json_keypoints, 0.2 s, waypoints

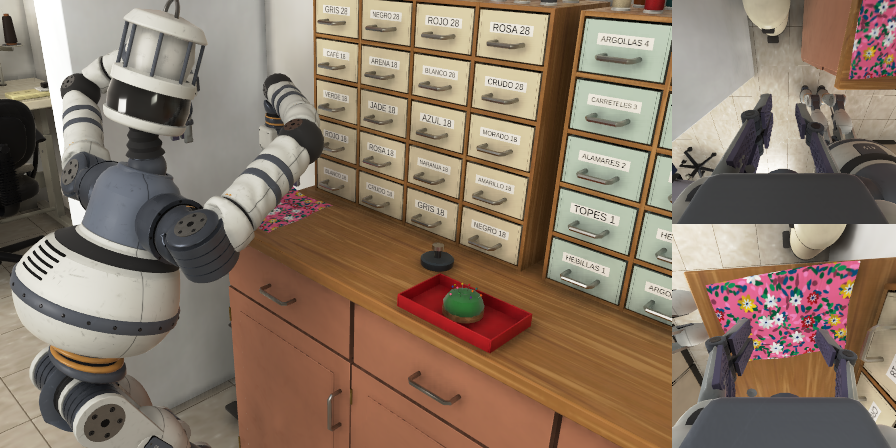R 440 77 928, 0 3 -100, 100 -6 0, 81. L 320 300 1029, 0 0 -100, 0 -100 0, 30. Camera -454 -1087 1462, 62 67 -40, 73 -68 0
{"right": {"points": [439.1, 73.0, 1047.7, 389.0, 79.8, 927.7, 490.1, 73.4, 927.8]}, "left": {"points": [319.5, 299.7, 1149.3, 319.6, 274.9, 1029.3, 319.6, 324.7, 1029.3]}}

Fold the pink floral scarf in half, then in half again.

{"right": {"points": [433.8, 71.4, 1048.7, 383.5, 69.6, 928.6, 484.7, 74.7, 928.9]}, "left": {"points": [319.4, 299.6, 1149.7, 319.5, 274.9, 1029.7, 319.5, 324.6, 1029.7]}}
